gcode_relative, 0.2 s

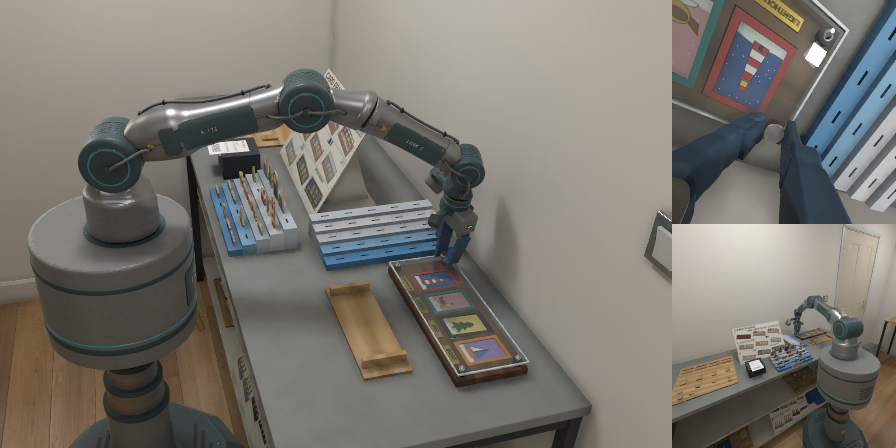R 753 -15 44, -6 15 -99, -35 92 16, 23. Base. Camera 278 -1373 974, 14 84 -52, 99 -14 3

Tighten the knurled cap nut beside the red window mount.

G91 G1 X2.4 Y0.6 Z0.0 A-0.2 B0.0 C-12.0 S0.0
